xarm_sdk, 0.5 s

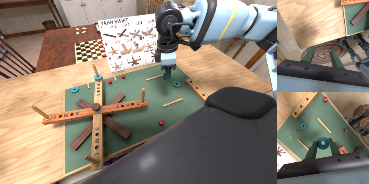R 415 -321 989, -12 -16 -98, -78 62 -1, 38. L 415 354 1065, 0 0 -100, -63 -77 0, 50. Base. Head -30 51. Camera 176 -38 1313, 54 -32 -78, -51 -86 0
right.set_servo_cartesian([415.1, -321.4, 989.0, -179.6, -11.6, -128.4])
right.set_gripper_position(296)
left.set_servo_cartesian([415.4, 353.9, 1064.9, 180.0, 0.0, -39.3])
left.set_gripper_position(390)
base.move(0.0, 0.0, 0.0)
head.move(-30.3, 51.3)

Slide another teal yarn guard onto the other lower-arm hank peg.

right.set_servo_cartesian([373.2, -201.7, 1017.2, -179.8, -7.5, -128.2])
right.set_gripper_position(250)
left.set_servo_cartesian([415.2, 354.1, 1065.2, 180.0, -0.1, -39.3])
base.move(0.0, 0.1, 0.0)
